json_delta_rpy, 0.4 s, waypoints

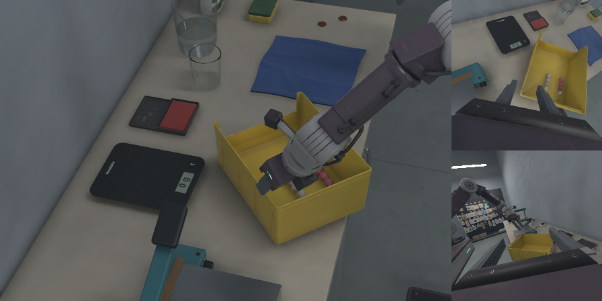R 418 -224 314, 34 94 -7, 94 -34 1, 110. L 515 266 184, 37 -37 -85, -66 -75 4, 50. Camera 289 1208 1209, 23 -68 -70, -96 -29 -4

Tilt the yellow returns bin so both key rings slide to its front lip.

{"right": {"position": {"x": -0.2, "y": -0.5, "z": -0.1}, "rotation": {"roll": 0.1, "pitch": -0.1, "yaw": 0.1}}, "left": {"position": {"x": 13.8, "y": -1.8, "z": -34.5}, "rotation": {"roll": 5.1, "pitch": 4.5, "yaw": -5.1}}}
